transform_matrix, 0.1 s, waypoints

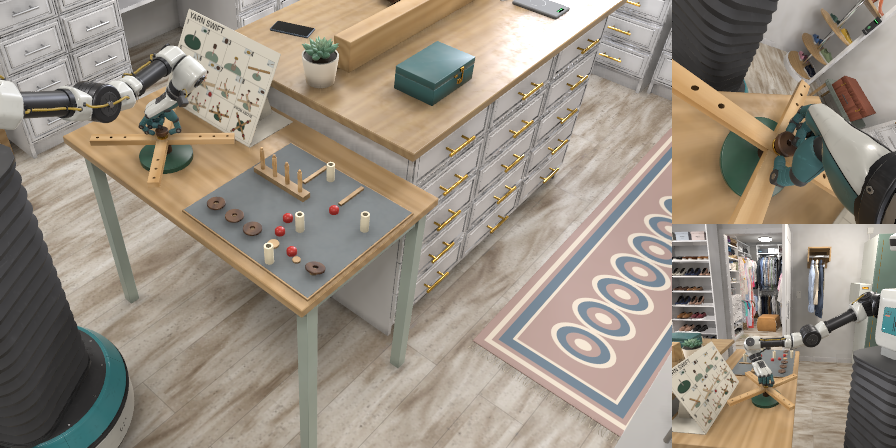R 518 -327 882, 0 0 -100, -31 95 0, 24, tips 17 19 107, 17 74 108, 7 43 74, -10 40 66, -21 39 59. Base. Camera -996 -1147 2088, 71 14 -69, 21 -98 2
matrix: -0.952 -0.307 -0.003 0.518 -0.307 0.952 0.001 -0.327 0.003 0.002 -1.000 0.882; gripper: 0.024; thumb: 0.017 0.019 0.107; index: 0.017 0.074 0.108; middle: 0.007 0.043 0.074; ring: -0.010 0.040 0.066; little: -0.021 0.039 0.059
base: 0.000 0.000 0.000

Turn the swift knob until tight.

matrix: -0.964 -0.265 -0.004 0.519 -0.265 0.964 0.002 -0.326 0.004 0.003 -1.000 0.881; gripper: 0.020; thumb: 0.017 0.022 0.106; index: 0.017 0.069 0.108; middle: 0.007 0.043 0.075; little: -0.021 0.039 0.060
base: 0.001 0.000 0.000
